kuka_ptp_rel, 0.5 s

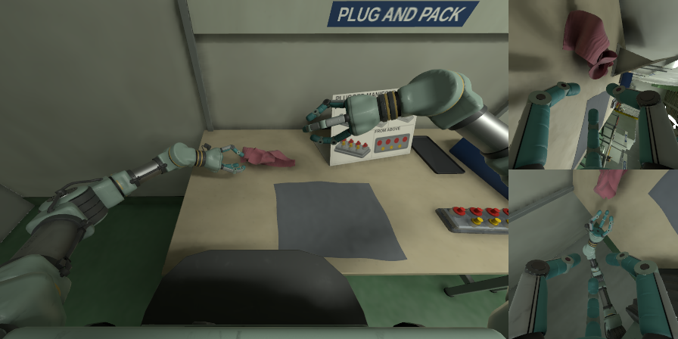R joints 72 60 -56 112 -88 66 19, 508 -154 319, 29 80 -53, -90 5 -42, 44, tips 0 -30 146, 26 15 147, -26 15 146. L joints 57 37 -72 79 -75 39 -36, 614 61 75, 32 -83 -46, 65 -15 74, 46, tips 0 31 147, 27 -15 146, -27 -15 146. Torso joints 389. Base. Head 0 48. Camera 105 0 602, 67 0 -75, 0 -100 0

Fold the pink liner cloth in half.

R: PTP_REL {A1 0.02, A2 0.02, A3 0.01, A4 0.11, A5 -0.04, A6 -0.02, A7 0.11}
R: GRIP(44.4)
L: PTP_REL {A1 0.04, A2 -8.92, A3 1.05, A4 -12.24, A5 1.26, A6 2.09, A7 -6.48}
L: GRIP(45.7)
